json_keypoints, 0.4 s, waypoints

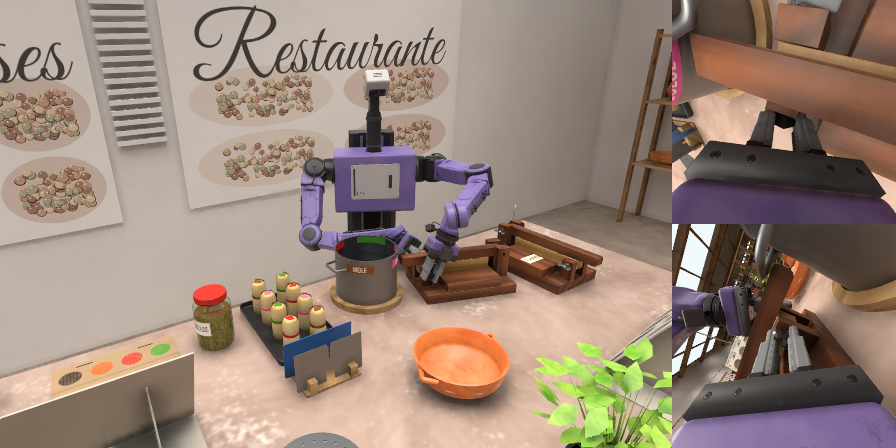R 542 106 81, 98 19 -1, 10 -56 -82, 17. L 655 127 77, 9 -36 -93, -19 91 -37, 27. Base. Camera 1898 -143 752, -93 -1 -37, 0 100 -3
{"right": {"points": [424.1, 83.5, 81.7, 540.1, 116.1, 96.2, 543.9, 95.4, 65.9]}, "left": {"points": [643.8, 170.1, 188.3, 650.3, 148.2, 68.2, 659.0, 105.6, 85.5]}, "base": [0.0, 0.0, 0.000]}

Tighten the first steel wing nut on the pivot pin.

{"right": {"points": [424.1, 82.7, 80.1, 537.5, 127.8, 108.2, 546.5, 82.3, 53.3]}, "left": {"points": [644.4, 170.2, 187.8, 653.0, 136.0, 72.6, 656.8, 117.8, 80.1]}}
